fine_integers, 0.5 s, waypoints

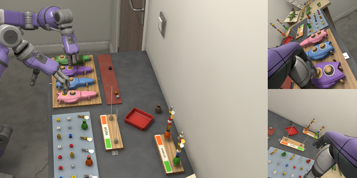R 521 -255 302, 0 0 -100, 100 0 0, 96, tips 15 -12 123, 21 106 124, 4 106 125, -13 107 122. L 486 183 70, 0 0 -100, -50 86 0, 0, tips 21 -44 80, 17 -48 125, 6 -44 74, -10 -40 66. Base. Camera 828 -1165 1088, -2 76 -65, 100 7 6
52101,-25451,30211,22211,22204,7,9600,1494,-1205,12306,2111,10565,12424,395,10633,12532,-1255,10668,12163,48621,18339,7002,8168,-30300,23,0,2141,-4406,8049,1727,-4809,12464,633,-4357,7448,-996,-3997,6589,0,0,0

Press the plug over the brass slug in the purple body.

52069,-25453,30198,22213,22206,8,9600,1492,-1200,12307,2112,10562,12425,393,10631,12533,-1256,10666,12164,48598,18398,4905,8187,-30327,27,0,2156,-4465,8082,1729,-4813,12497,653,-4344,7457,-998,-3997,6580,-2,20,3
